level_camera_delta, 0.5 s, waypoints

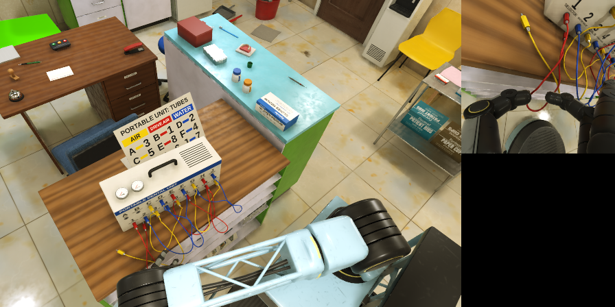R -214 1306 315, -9 66 74, 69 -50 53, 24, tips 0 -24 158, 30 122 160, 0 23 160, -30 125 157. Base. Camera 1303, 8 80 59, 100 -9 0

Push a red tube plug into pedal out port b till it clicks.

R498522521499500500501t500500500i500503497m500500500r500500499 B500500500
